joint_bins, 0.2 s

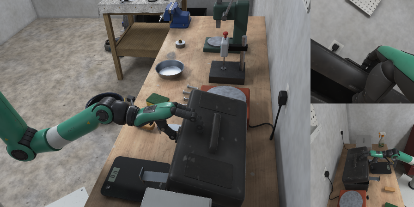R joints 34 3 117 -18 -39 16, 606 -388 195, 50 -50 -70, 49 -50 71, 76, tips 22 10 154, 30 106 155, 6 106 155. Camera 263 -901 832, 33 70 -64, 86 -50 -10

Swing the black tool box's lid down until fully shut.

127 121 130 124 132 133 159 128 127 127 128 128 128 128 128 128
